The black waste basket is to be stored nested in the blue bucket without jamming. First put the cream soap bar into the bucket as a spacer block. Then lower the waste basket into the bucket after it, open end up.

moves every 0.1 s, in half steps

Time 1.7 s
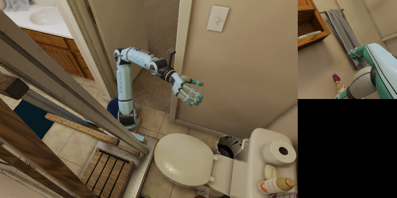C557 R539647353591517463473459413096t515488623i521606624m504606625r487607622l472604602e442693460

R499498498
R499496498
R498490497e503494501
R498480497e506484501
R498470497e506474501
R498460497e506466501
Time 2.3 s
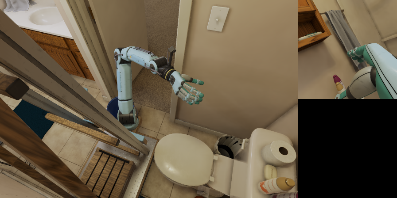C557 R539644353591517463473459413096t515488623i521606624m504606625r487607622l472604602e443690460

R498450497e504460500
R498440497e505454497
R499436498e506452494
R498440497e505454497
R498442497e505454497
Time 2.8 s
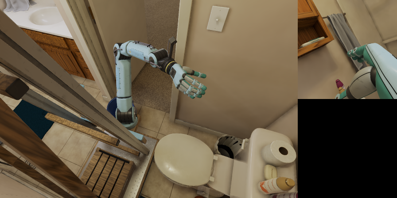C557 R539632352591517463473459413096t515488623i521606624m504606625r487607622l472604602e444681459

R498446497e503454498
R499446498e502454499
R497446499e502454499
R497444499e502454499
R497446499e502454499
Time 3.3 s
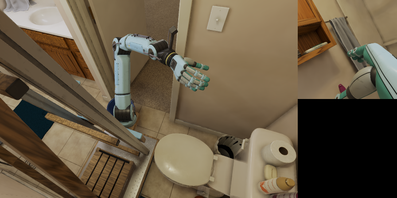C557 R539620352591517463473459413096t515488623i521606624m504606625r487607622l472604602e445670459

R499446498e501454497
R498448497e502454496
R498446497e502454496
R498448497e503456498
R498448497e502456496
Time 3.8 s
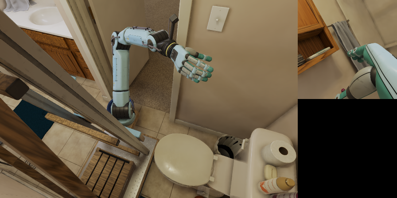C557 R539608352591517463473459413096t515488623i521606624m504606625r487607622l472604602e446660458

R499450498e502458496
R499452498e501458497
R499454498e502458499
R499452498e502456499
R499446498e503456498
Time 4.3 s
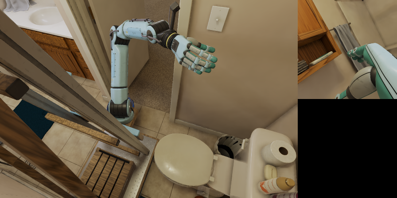C557 R539598352591517463473459413096t515488623i521606624m504606625r487607622l472604602e446651458

R499446498e503456498
R497446499e502456496
R497450499e501458497
R499452498e502458499
R499450498e503456498
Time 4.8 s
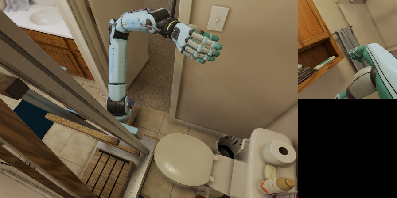C557 R539587352591517463473459413096t515488623i521606624m504606625r487607622l472604602e447641457

R499448498e503456498
R497454499e502458499
R497462499e501464502
R499474498e502474503
R499484498
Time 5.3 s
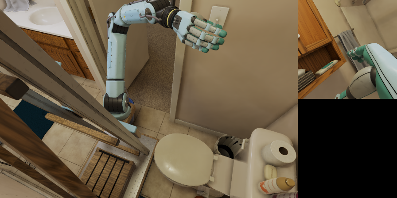C557 R539578353591517463473459413096t515488623i521606624m504606625r487607622l472604602e447633457

hold
hold
hold
R514520489497500507500t500501500i500499500m500499500r500499500
R532546480491500512500t500504501i500496501m500496500r500496500l500497502
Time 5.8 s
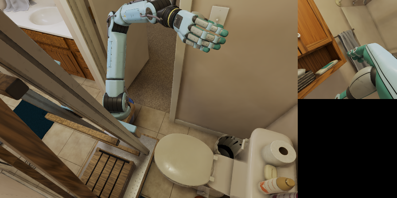C557 R541579352591519463474458413096t515489623i521605625m504606625r487606622l472604602e447632457

R553574472486498520500t500507501i500493501m500493500r500493500l500495503
R565586467484498524500t500508501i500492501m500495500r500495500l500493504
R569594463483498527500t500506500m500495500r500495500l500496502
R570598462483498527500t500502500i500499500m500499500r500495500l500497501
R569598463483496527500t500507501i500497500m500497500
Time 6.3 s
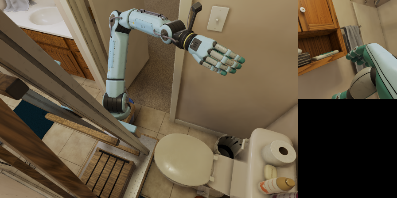C557 R554597345587530462483445418085t515498624i521596626m504599625r488598622l472597606e452630454

R569598463483494527500t500501500i500499500m500499500r500499500l500501499
R569598463483494527500t500503500r500499500l501500500
R567600464483494527500t500498500m500498500
R566600462483494527500t500498500l500499501
R563600461483492527500
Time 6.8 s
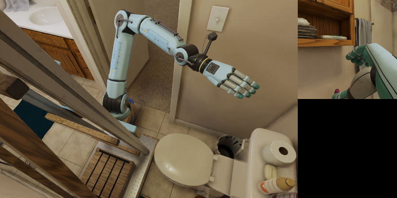C557 R571623336581543460501432427081t515499625i521595626m504596625r488595622l472597606e461625446

R562600460483492527500
R562602460483492527500r500501500
R559602459483490527500
R558604457485488526500
R555604457485486526500e567494438
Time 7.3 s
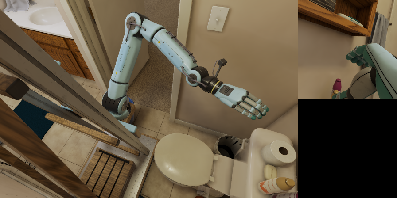C557 R584647327574554460521425437082t515499625i521595626m504596625r488596622l472596606e475623435

R554604458485484526500e571498435
R550606455488484526500
R546606453488482526500
R543608452490480525500
R541608452490478525500
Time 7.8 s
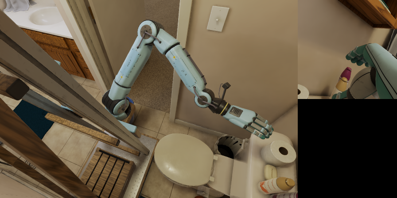C557 R595671317567565463543426449082t515499625i521595626m504596625r488596622l472596606e491623419

R541608452491478527500
R541608452491478527500e574530422
R543608455492478526500e575540428
R542610458496480524500e573546432
R542608462500484523500e568548435
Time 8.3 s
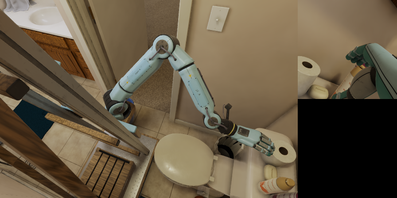C557 R604694309559574469563433461082t515499625i521595626m504596625r488596622l472596606e507630402

R542600465503486520500
R535582474503490517500
R526560482505494511500
R514532492
R504512495
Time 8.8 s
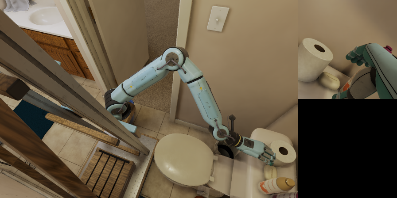C557 R611712303552582475573442464082t515499625i521595626m504596625r488596622l472596606e517638391

hold
R497498499500500500500
hold
R501500497501500502500t500501500i500499500m500498500r500498500l500499501
R519512488502498508500t499500500i500501500m500499500r500496500l500497501
R538526477508498516500t500509501i500496500m500498500l500498501
R555540467511496522500t500501500i500499500r500499500l500502499
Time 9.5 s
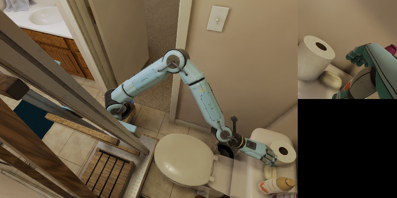C557 R614715302548585477576447463079t515500625i521594626m504594625r488593622l472594607e518639387

R560544463513496525500i500501500r500499500l501500500
R556540465512496523500t500510500i500495501m500496500l500499500
R549534470510498520500t500499500i500499500m500499500e504518399
R538526474509498515500t500502500m500499500e502518415
R531522481507498512500t500495499i500501499e502520426
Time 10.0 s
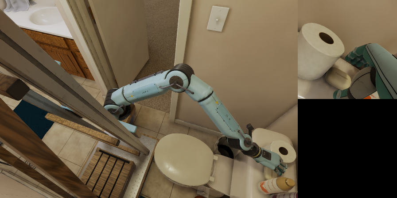C557 R625724296534593485584462461071t515505625i521591626m504592625r488592622l473591609e519642365

R525518483505498509500e502520442
R522522486504498510500
R522526486504500510500
R524534485505500511500
R522540489505500511500
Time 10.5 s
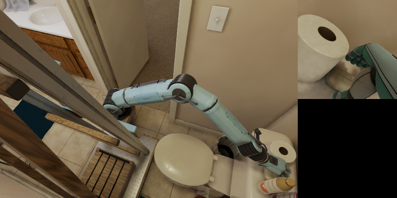C557 R631731292526596490587472460074t515502624i521591625m504592625r488592622l473590609e523650357

R517544490503500512500
R513540494502500511500
R509534495
R503520498
R500508500501500502500
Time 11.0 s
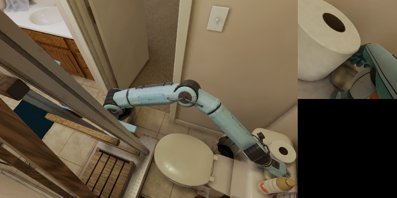C557 R634739290519598491589479460075t515502624i521591625m504592625r488592622l473590609e529660359

hold
hold
hold
Rt501503500i500498500m500498500r500498500l500499500
Rt500506500i500495500m500495500r500495500l500495501
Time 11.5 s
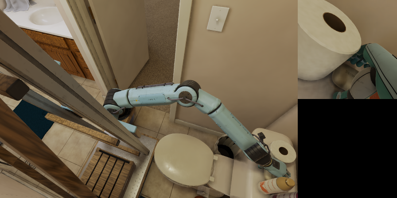C557 R634739290518598492590480460074t515502624i521591625m504591625r488592622l473589609e529661359

Ri500495500m500495500r500495500l499496500
Rt500507500i500495500m500495500r500495500l499500499
Rt501507500i500495500m500495500r500495500l499503498
Rt501507501i500495500m500495500r500495500
Rt501507501i500495500m500495500r500495500l499507498
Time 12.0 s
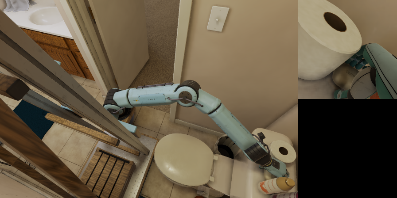C557 R634739290518598492590480460061t515507624i521583625m504583625r488583622l473582611e529661359

Rt500507500i500495500m500495500r500495500l499508498
Rt500505500i500495500m500495500r500495500
Rt500505500i500495500m500495500r500495500
Rt500505500i500495500m500495500r500495500
Rt500501500i500499500m500499500r499500500
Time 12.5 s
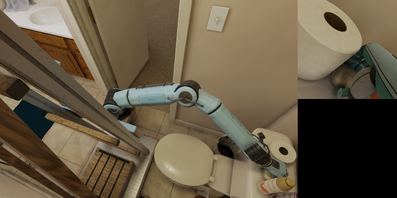C557 R634739290518598492589480460050t515512624i521577625m504577625r488577622l472590609e529661359

Rt501510499i500497499m500499499r500499500
Rt501519498i500493499m500497499r500498500
Rt502524496i500490498m500495498l500499500
Rt501522497m500494499r500497499
Rt501522496i500487498m500492498r500496499
